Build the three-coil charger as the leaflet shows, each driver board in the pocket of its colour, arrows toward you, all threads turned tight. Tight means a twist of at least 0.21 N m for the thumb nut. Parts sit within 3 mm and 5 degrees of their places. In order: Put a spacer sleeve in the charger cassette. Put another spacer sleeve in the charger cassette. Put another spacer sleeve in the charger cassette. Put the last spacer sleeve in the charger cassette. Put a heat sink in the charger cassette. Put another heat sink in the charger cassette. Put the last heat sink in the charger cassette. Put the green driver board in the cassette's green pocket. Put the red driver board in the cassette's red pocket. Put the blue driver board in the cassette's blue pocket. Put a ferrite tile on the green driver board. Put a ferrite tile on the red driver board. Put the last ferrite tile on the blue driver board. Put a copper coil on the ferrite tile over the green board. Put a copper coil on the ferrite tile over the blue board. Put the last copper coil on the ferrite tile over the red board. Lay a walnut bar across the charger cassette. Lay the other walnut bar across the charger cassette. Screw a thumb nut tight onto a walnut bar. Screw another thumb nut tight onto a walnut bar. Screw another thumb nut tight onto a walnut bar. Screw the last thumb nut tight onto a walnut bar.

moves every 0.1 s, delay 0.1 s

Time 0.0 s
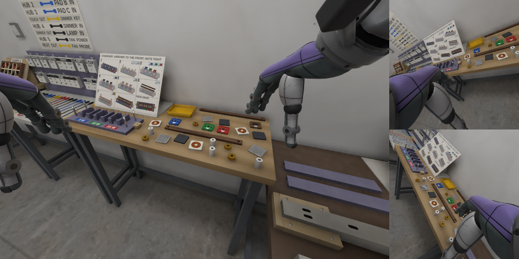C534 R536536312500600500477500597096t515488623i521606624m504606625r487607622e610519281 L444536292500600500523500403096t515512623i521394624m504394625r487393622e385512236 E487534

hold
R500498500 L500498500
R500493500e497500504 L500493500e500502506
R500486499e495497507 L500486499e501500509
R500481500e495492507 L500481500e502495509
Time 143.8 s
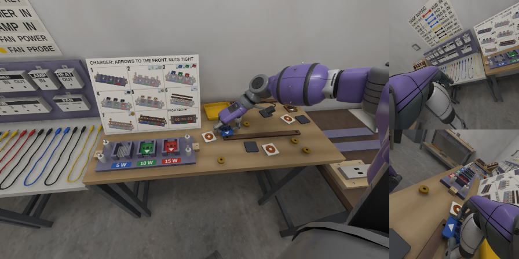C549 R535619349501600500403501476028t516518607i516577608m506544569r490541561e600537308 L404531217500600500553500415096t515512623i521394624m504394625r487393622e417530138 E468549

R500506459498493500500
R500511472498495500500t500509498i501492498m500501498r500501498
R499508485i501491497
hold
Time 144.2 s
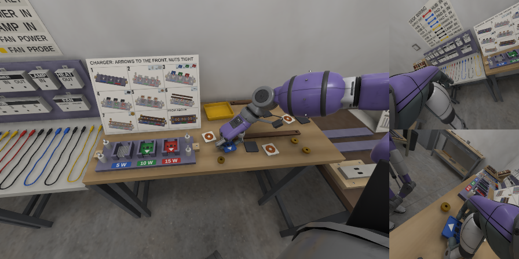C549 R535622333502600498406501467028t516518607i516577608m506544567r490542559e604536304 L404531217500600500553500415096t515512623i521394624m504394625r487393622e417529138 E468549

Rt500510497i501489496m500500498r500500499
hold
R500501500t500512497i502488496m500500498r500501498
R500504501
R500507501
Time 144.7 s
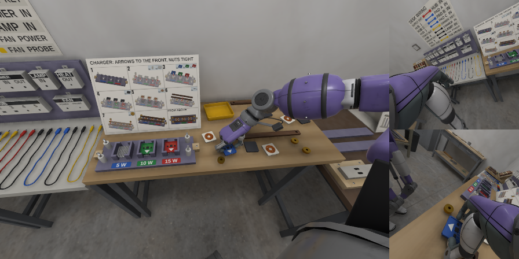C549 R535623332501600498406501467028t516518607i516577608m506544564r490543557e603536305 L404531217500600500553500415096t515512623i521394624m504394625r487393622e417530138 E468549

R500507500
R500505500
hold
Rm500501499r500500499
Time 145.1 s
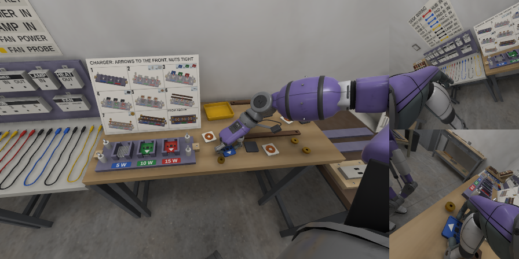C549 R535625332501600498406501467028t516518607i516577608m506544564r490543556e603537305 L404531217500600500553500415096t515512623i521394624m504394625r487393622e417530138 E468549

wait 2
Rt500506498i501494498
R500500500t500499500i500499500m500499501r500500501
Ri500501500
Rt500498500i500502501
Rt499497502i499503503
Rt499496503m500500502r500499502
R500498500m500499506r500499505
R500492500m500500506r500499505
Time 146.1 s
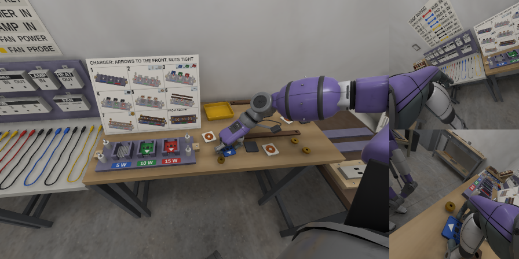C549 R535625332501600498406501467033t515514609i515580611m506544565r490542558e603537305 L404531217500600500553500415096t515512623i521394624m504394625r487393622e417530138 E468549

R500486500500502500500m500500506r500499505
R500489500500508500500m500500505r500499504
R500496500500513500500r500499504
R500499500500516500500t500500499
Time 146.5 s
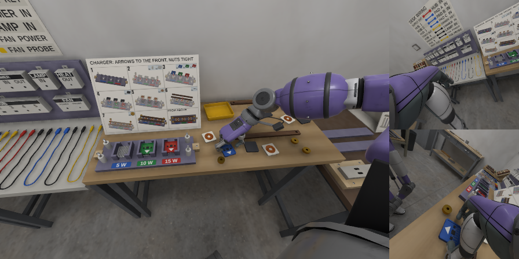C549 R535621333501600498403501475034t515513610i515580611m506544573r490541564e605535302 L404531217500600500553500415096t515512623i521394624m504394625r487393622e417530138 E468549

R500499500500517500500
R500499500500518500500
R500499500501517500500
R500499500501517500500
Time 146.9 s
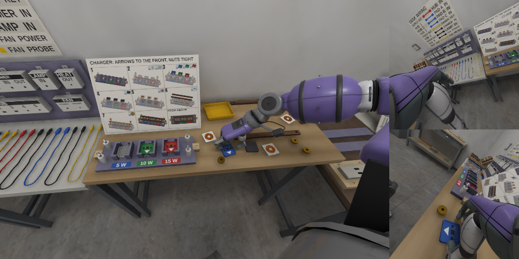C549 R535620333501600498400501501034t515513609i515580611m506544574r490541566e608533298 L404531217500600500553500415096t515512623i521394624m504394625r487393622e417530138 E468549

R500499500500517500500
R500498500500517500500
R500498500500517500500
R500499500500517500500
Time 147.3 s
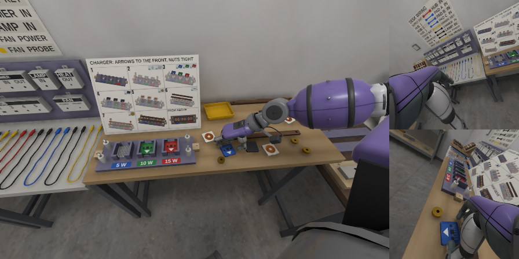C549 R535620333501600498404501527034t515513609i515580611m506544574r490541566e611531295 L404531217500600500553500415096t515512623i521394624m504394625r487393622e417529138 E468549

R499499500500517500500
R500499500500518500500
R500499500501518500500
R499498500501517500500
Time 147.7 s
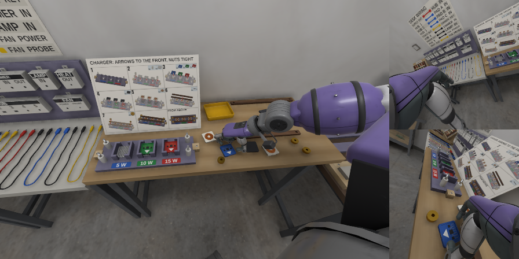C549 R535619332500600498414501551034t515513609i515580611m506544574r490541566e612530294 L404531217500600500553500415096t515512623i521394624m504394625r487393622e417529138 E468549

R499498501500517500500
R500499501500518500500
R499499500501517500500
R499499500501517500500
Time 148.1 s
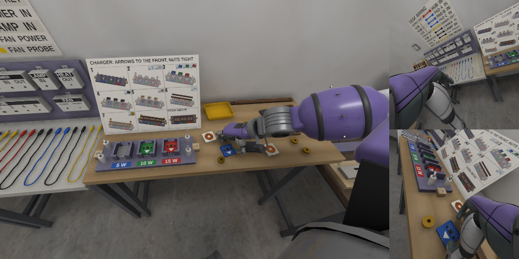C549 R534619333500600499430501571034t515513609i515580611m506544574r490541566e611531294 L404531217500600500553500415096t515512623i521394624m504394625r487393622e417529138 E468549

R499499501500518500500
R499499501500518500500
R499499501501517500500
R499499500501517500500
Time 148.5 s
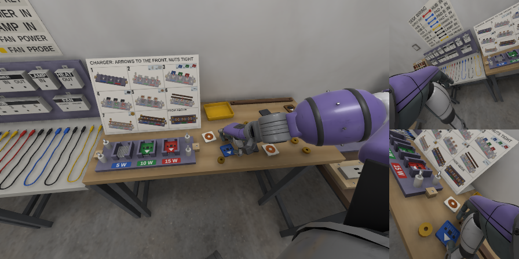C549 R534618333500600500451500587034t515513609i515580611m506544574r490541566e610533297 L404531217500600500553500415096t515512623i521394624m504394625r487393622e417529138 E468549

R500499500500516500500
R499499500500510500500
hold
hold
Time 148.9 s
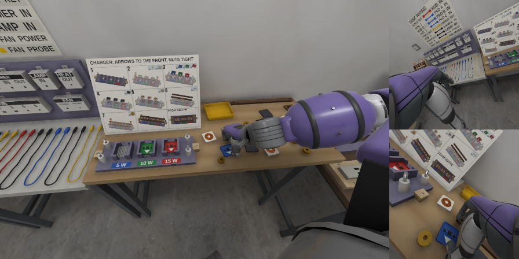C549 R534618333500600500468500595034t515513609i515580611m506544574r490541566e608534299 L404531217500600500553500415096t515512623i521394624m504394625r487393622e417529138 E468549

R500500500500500500500
hold
R500502500
R500509499
R500515498499499499500
R500515499
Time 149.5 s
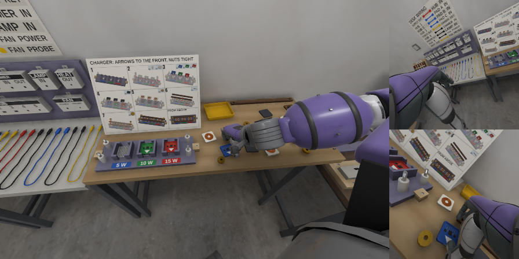C549 R533620333500600500468500595034t515513609i515580611m506544574r490541566e607535300 L404531217500600500553500415096t515512623i521394624m504394625r487393622e417530138 E468549

R500513500t501503498i501497497
R500509500t501506497i501495497
R500505500
R500502500i501497499
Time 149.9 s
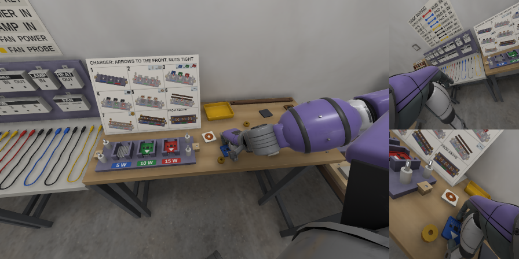C549 R533625333500600500468501595028t516517607i516577608m506544574r490541566e605537302 L404531217500600500553500415096t515512623i521394624m504394625r487393622e417529138 E468549

R500502500i500497499
Rt500504499i500495499m500500498r500500498
Rm500500497r500500497
Rm500500497r500500497
Rt501505499i501494499m500500497r500500497
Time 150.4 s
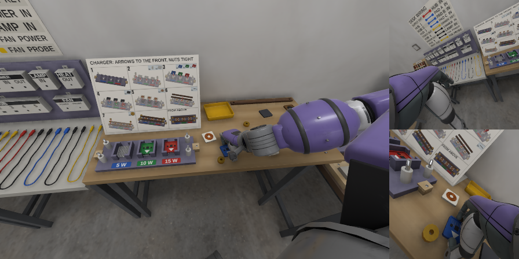C549 R533625333500600500468500595028t516518607i516577607m506544572r490541564e605537302 L404531217500600500553500415096t515512623i521394624m504394625r487393622e417530138 E468549

hold
Rt500507499i501492498m500500497r500501498
R500500500
R500490500t500508499i501491498m500500498r500501498
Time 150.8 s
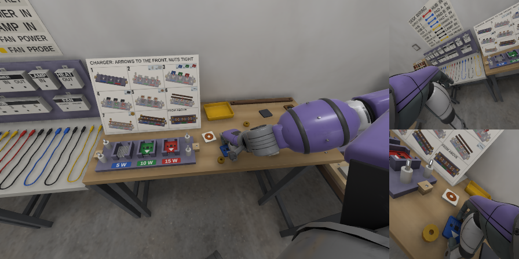C549 R533625333500600500468501595028t516518607i516577607m506544568r490541561e605537302 L404531217500600500553500415096t515512623i521394624m504394625r487393622e417530138 E468549

R498477501500501500500
R490465501499503499500t501510497i502490497m500501498r500500498
R480460499498504498500
R468467498497504497500t501512497i502489497m500500498r500501498
